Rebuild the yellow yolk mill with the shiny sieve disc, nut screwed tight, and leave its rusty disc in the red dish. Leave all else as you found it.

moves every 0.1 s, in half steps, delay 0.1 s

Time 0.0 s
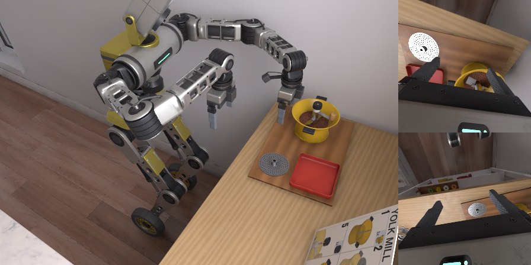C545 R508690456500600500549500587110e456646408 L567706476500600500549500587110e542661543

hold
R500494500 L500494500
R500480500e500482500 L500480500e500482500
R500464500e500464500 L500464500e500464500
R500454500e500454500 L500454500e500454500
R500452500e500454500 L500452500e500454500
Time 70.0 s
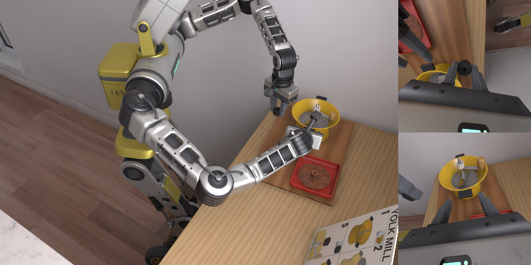C545 R582708453538553576589500455062e500672373 L559699471500600500433500574032e537624537

R513530528 L596488522500406500500e500502482
R513522524 L602496522500412500500e507516470
R508512512 L602502522500416500500e509526464
R502504504500500500460 L598504522500420498500
R500500500500500500460 L576506518500436498500
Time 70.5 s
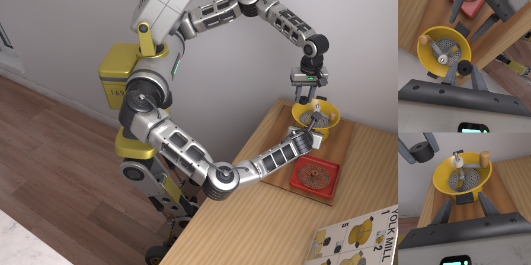C545 R586715459539553576589500454062e504676379 L587694478499600500401499489032e539628528

R500500500500500500460 L550510511502456498500
R500500500500500500490 L528520507502476498500
R500500500500500500490 L512528502
R500500500500500500490 L504520502
hold
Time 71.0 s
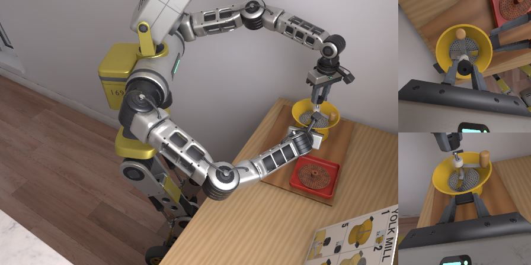C545 R586715459539553576589500454040e504676379 L597699480500600500408500461032e540634523

L500500500
hold
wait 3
L500506500
L500510500
L500512500
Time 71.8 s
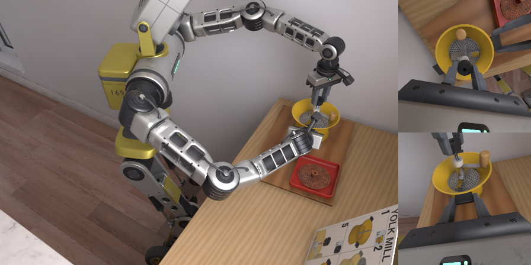C545 R586715459539553576589500454040e504676379 L597699480500600500408500461032e540634524

L500512500
L500514500
L500512500
L500506500
hold
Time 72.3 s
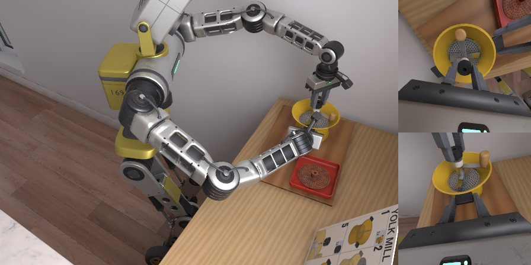C545 R586715459539553576589500454040e504676379 L597703480500600500408500461032e540636523

hold
L500500500500550500500
L500500500500600500500e500502502
L500500500500616500500
L500500500500618500500
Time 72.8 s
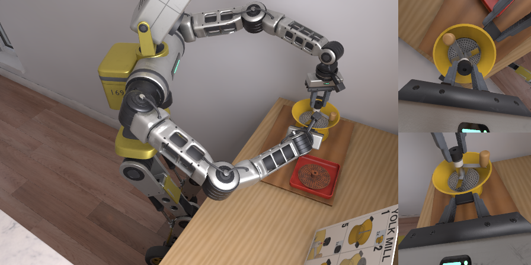C545 R586715459539553576589500454040e504676379 L597703480500600500400500508032e541637524

L500500500500618500500e502506502
L500500500500618500500
L500500500500620500500
L500500500500620500500e500506504
L500500500500618500500
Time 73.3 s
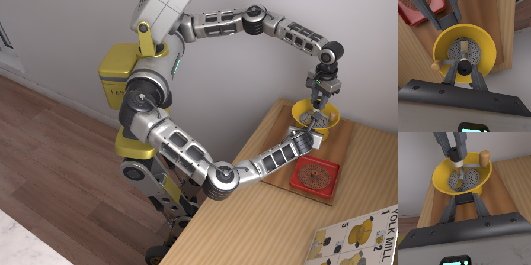C545 R586715459539553576589500454040e504676379 L597703480500600500464500593032e541639525

L500500500500618500500
L500500500500618500500e502502500
L500500500500620500500
L500500498500620500500
L500500498500618500500e500504500
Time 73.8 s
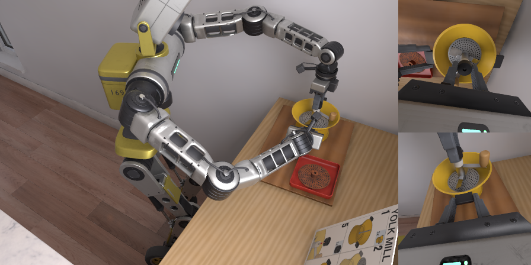C545 R586715459539553576589500454040e504676379 L597703480500600500568500573032e541640526

L500500498500618500500
L500500498500620500500
L500500500500620500500e502504500
L500500500500620500500
L500500498500620500500
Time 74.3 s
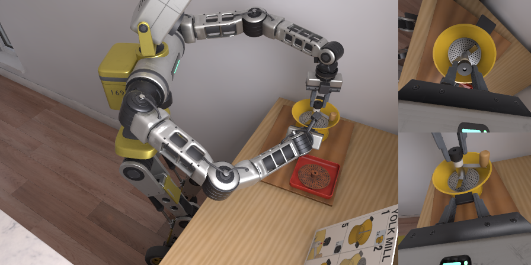C545 R586715459539553576589500454040e504676379 L597703480500600500596500470032e541642526

L500500498500618500500e500504500
L500500498500618500500
L500500500500620500500
L500500500500620500500e500502502
L500500500500610500500
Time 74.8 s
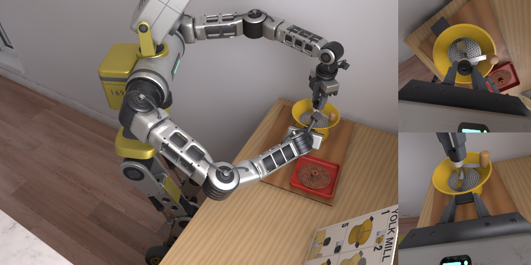C545 R586715459539553576589500454040e504676379 L597703480500600500503500400032e542643526

L500500500500568500500
L500500500500524500500
hold
hold
L500500500500452500511
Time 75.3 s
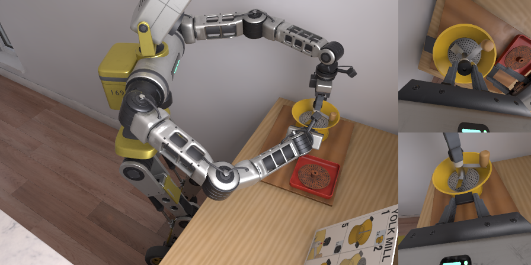C545 R586715459539553576589500454040e504676379 L597703480500600500473500404032e542644526

L500500500500402500500e500494498
L500500500500382500500
L500500500500382500500
L500502500500382500500e500494496
L500500500500380500500
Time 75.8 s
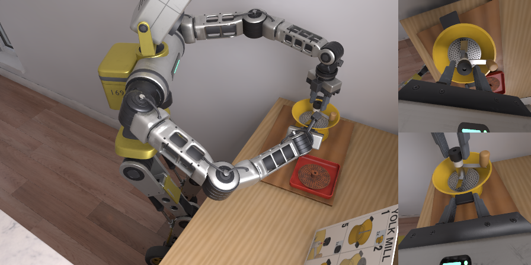C545 R586715459539553576589500454040e504676379 L597703480500600500560500420043e542643526

L500498500500380500500
L500500500500382500500e500494496
L500500500500382500500
L500500500500380500500
L500500500500380500500e498492498
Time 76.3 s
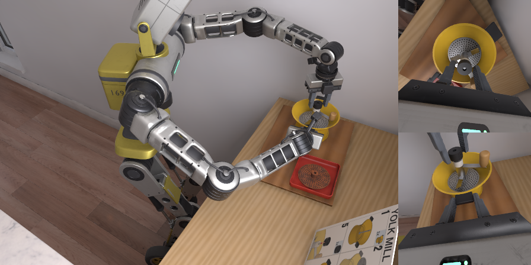C545 R586715459539553576589500454040e504676379 L597703480500600500598500520043e541642526

L500500500500382500500
L500500500500382500500
L500502500500380500500e498494496
L500500500500380500500
L500498500498382500500
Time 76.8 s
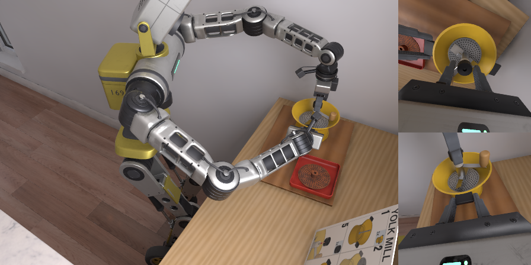C545 R586715459539553576589500454040e504676379 L597703480500600501524499597043e541640525

L500500500498382500500e500492498
L500500500500382500500
L500500500500382500500
L500500502500380500500e498490498
L500500502500380500500
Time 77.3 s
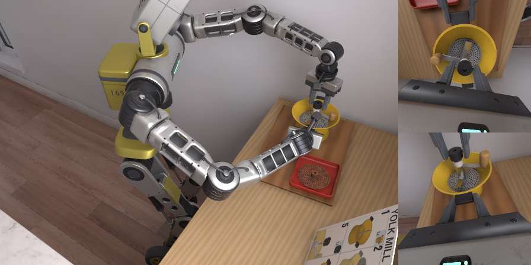C545 R586715459539553576589500454040e504676379 L597703480500600500416500555043e541638524

L500498498500382500500
L500500498500382500500e498494494
L500500500500398500460
L500500500500480500460
L500500500500570500463
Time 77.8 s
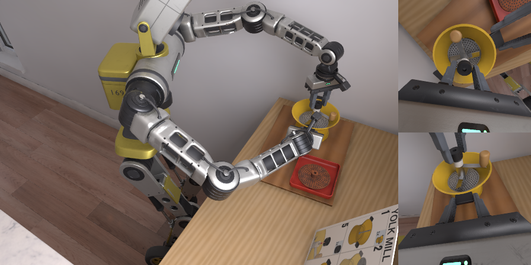C545 R586715459539553576589500454040e504676379 L597703480500600500404500472032e540636523

L500500500500610500500e500504504
L500500500500618500500
L500500500500620500500
L500500500500620500500e500504504
L502500500500618500500
